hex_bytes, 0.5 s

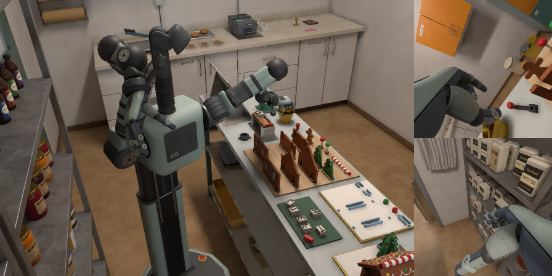R -134 424 692, 61 74 -28, -57 16 -81, 81, tips 13 -10 103, 18 89 104, 3 90 105, -11 90 102. L 357 878 1636, 26 91 33, -90 36 -26, 23, tips 13 -15 104, 13 -64 105, 5 -36 62, -8 -34 55. Base. Camera 1048, -3 53 85, 100 6 0

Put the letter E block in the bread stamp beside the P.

800800800800800800000800800800800800800800800800800800800D8E7035A79EF9E1794A9E800800800800800800800800800800800800800800800
